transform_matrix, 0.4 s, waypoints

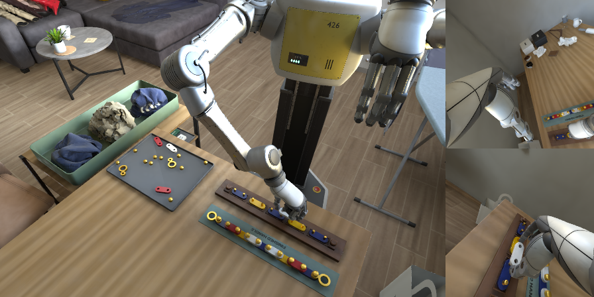R 513 60 65, 0 0 -100, 26 97 0, 38, tips 12 12 134, 16 86 135, 6 47 72, -11 45 63. L 580 130 582, 0 0 -100, -100 0 0, 104, tips 9 10 133, 25 -112 135, 6 -113 135, -11 -113 131. Base. Camera 1056 45 863, -66 -27 -71, -37 93 -1
right matrix: -0.965 0.261 0.002 0.513 0.261 0.965 0.001 0.060 -0.002 0.002 -1.000 0.065; gripper: 0.038; thumb: 0.012 0.012 0.134; index: 0.016 0.086 0.135; middle: 0.006 0.047 0.072; ring: -0.011 0.045 0.063
left matrix: 0.000 -1.000 -0.002 0.580 -1.000 0.000 0.000 0.130 0.000 0.002 -1.000 0.582; gripper: 0.104; thumb: 0.009 0.010 0.133; index: 0.025 -0.112 0.135; middle: 0.006 -0.113 0.135; ring: -0.011 -0.113 0.131
base: 0.000 0.000 0.000

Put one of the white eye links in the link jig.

right matrix: -0.965 0.261 0.002 0.513 0.261 0.965 0.001 0.060 -0.002 0.002 -1.000 0.057; gripper: 0.023; thumb: 0.012 0.018 0.134; index: 0.017 0.080 0.136; ring: -0.010 0.044 0.064
left matrix: 0.000 -1.000 -0.001 0.581 -1.000 0.000 0.000 0.129 0.000 0.001 -1.000 0.582
